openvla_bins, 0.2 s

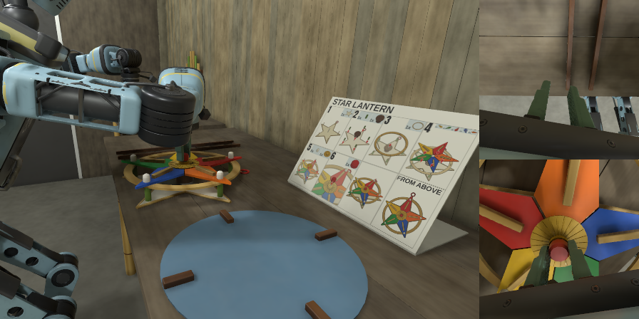R -168 -13 867, -3 95 30, -36 27 -89, 28. L -429 -190 1165, -3 95 30, 25 30 -92, 28. Base. Camera 338, 3 -95 -30

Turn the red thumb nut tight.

127 128 128 126 213 155 42 128 128 128 128 128 128 64 128 128 128
